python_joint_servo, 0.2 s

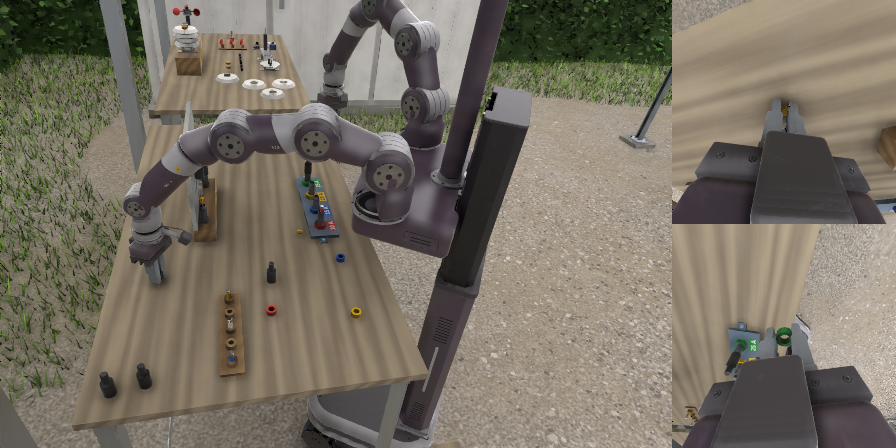R joints 30 24 29 94 0 33 5, 399 -381 154, -1 0 -100, -57 -82 0, 23. L joints 21 69 16 51 0 44 -15, 552 374 17, 1 0 -100, 11 -99 0, 11. Torso joints 812. Base. Camera -107 1007 815, 25 -77 -59, -93 -36 8
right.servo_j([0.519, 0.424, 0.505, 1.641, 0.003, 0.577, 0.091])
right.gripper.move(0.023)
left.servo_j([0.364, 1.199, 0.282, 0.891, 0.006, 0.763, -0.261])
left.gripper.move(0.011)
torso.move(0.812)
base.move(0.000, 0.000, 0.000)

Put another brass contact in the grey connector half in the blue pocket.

right.gripper.move(0.001)
left.servo_j([0.364, 1.183, 0.285, 0.903, 0.006, 0.765, -0.260])
left.gripper.move(0.000)
